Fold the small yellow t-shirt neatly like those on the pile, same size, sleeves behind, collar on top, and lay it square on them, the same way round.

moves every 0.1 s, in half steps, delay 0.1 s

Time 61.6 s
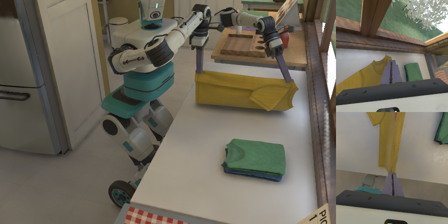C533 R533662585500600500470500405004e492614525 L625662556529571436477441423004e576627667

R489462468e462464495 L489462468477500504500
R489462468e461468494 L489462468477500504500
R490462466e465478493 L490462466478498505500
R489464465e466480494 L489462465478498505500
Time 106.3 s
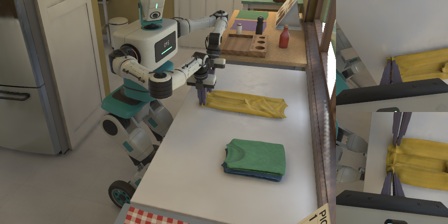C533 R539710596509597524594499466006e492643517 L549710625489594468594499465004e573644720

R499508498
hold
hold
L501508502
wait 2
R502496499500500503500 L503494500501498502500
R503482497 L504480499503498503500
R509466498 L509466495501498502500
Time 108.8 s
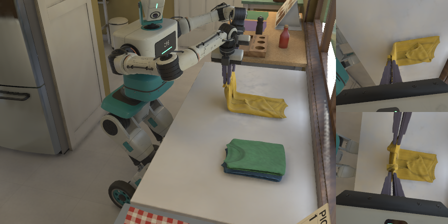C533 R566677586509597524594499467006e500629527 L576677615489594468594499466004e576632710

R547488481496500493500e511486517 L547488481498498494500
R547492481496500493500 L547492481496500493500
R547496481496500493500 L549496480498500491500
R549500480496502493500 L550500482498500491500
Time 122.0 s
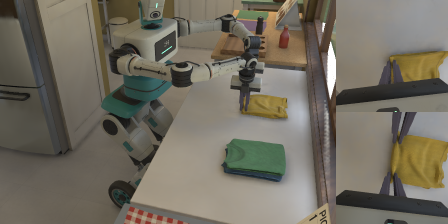C533 R585709578505599516596500471011e512643539 L594709608494598481595500470008e580642694

hold
hold
hold
L498502501500500500490
hold
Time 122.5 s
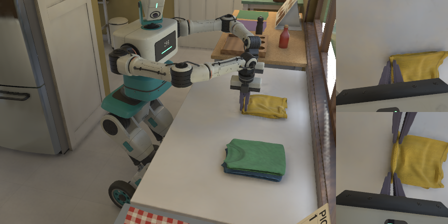C533 R585709578506599516596499471008e512643539 L594709608494598481595500470008e580642694

hold
hold
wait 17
R500494500 L502492499
R500482500500500503500 L502480499
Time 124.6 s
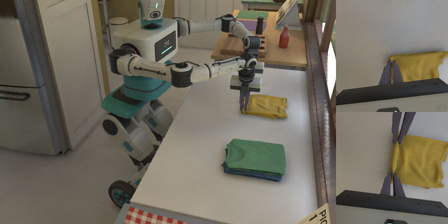C533 R585709578505599516596500471008e512643539 L594709608494598480595500470007e580642694

R502470499 L503468500
R502462499501502502500 L504460499498500501500
R502458499 L504458499
R503458497e500470506 L503458500
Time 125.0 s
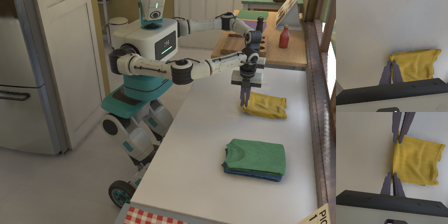C533 R585702578504598517595501470008e512641540 L595702608493598480595501470007e580640694

R502458499e500472506 L502458499
R502458499 L502458499
R502458499 L503458500
R503458500 L501460502
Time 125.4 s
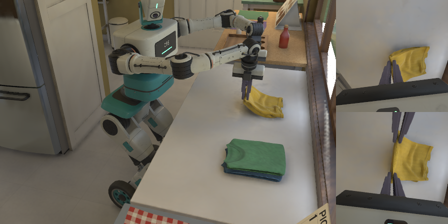C533 R586692577504599517595501470008e513635541 L595692608493598480595500470007e580636694

R501460502 L500458500
R502460499 L502458499e496474493
R499460498 L500460500
R498458501 L498460501
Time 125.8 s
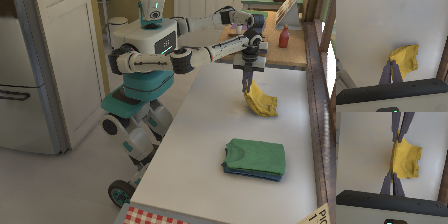C533 R586683578504598517595501470008e513631543 L596683608493598480595501470007e579632692

R497458503 L497458503
R496458501 L494458502
R493458501 L491458502
R490458503e493470504 L491458502
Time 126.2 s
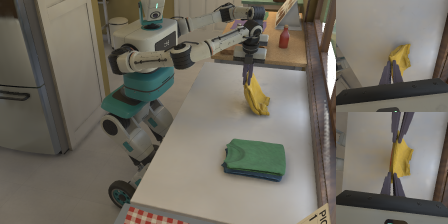C533 R585674578504598517595501470008e513627545 L594674608493598480595500470007e579627692

R487460503e493472501 L490460503
R487462503 L488462505
R487464503 L487464506
R485466504 L484466506
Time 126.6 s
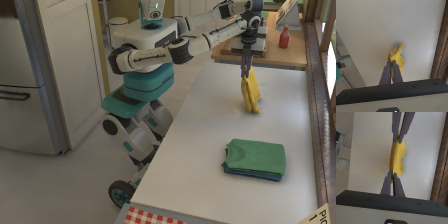C533 R582665579504598517595501470008e511621546 L592665609493598480595500470007e578623691

R481468505 L480468507
R477470506 L477470506
R472470510 L474472509
R469474510 L471472512
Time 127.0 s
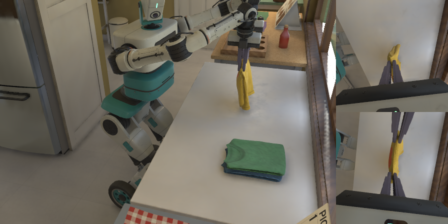C533 R578658580504598517595501470008e509618544 L587658610493598480595500470007e577620692

R469478510 L471476512
R474480509 L474482509
R480486507 L478486508
R484492506 L484490506
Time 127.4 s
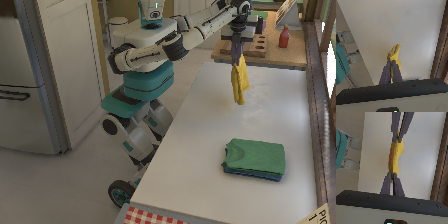C533 R572653582504599517595501470008e506616541 L581653612493598480595500470007e575618694

R491496502
hold
hold
R500500500
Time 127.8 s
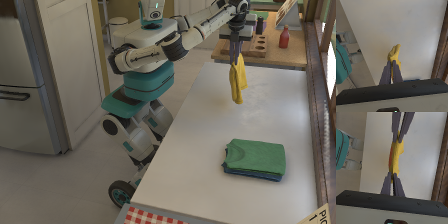C533 R570652583504598517595501470008e506615540 L580652613493598480595501470007e575617694

hold
hold
hold
hold
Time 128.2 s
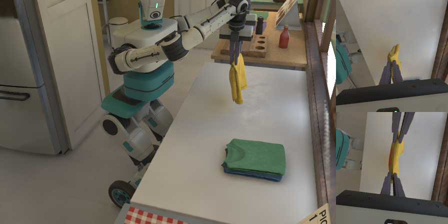C533 R570652583504599517595501470008e506615540 L580652613493598480595501470007e575617694

hold
R500496500e496490501 L500496500
R500484500e496478501 L500486500e498480501
R500468500e499466498 L498468501e498464501
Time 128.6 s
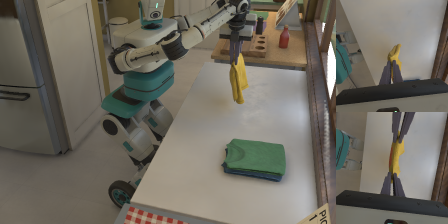C533 R570651583504599517595501470008e505614540 L580651613493598480595501470007e575617694

R500456500e499458498 L498456501e500456500
R500450500e498454501 L500450500e499452498
R500448500e500454503 L500448500e497452497
R500452500e500456503 L500452500e499456498
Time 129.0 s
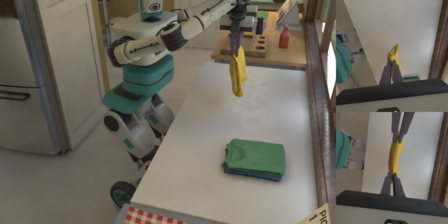C533 R570641583504598517595501470008e505605541 L579641613493598480595501470007e575607694

R500460500e499458498 L500460500e500460500
R500466500e499462496 L501466502e501462502
R499478498e499472493 L501478502e503470503
hold
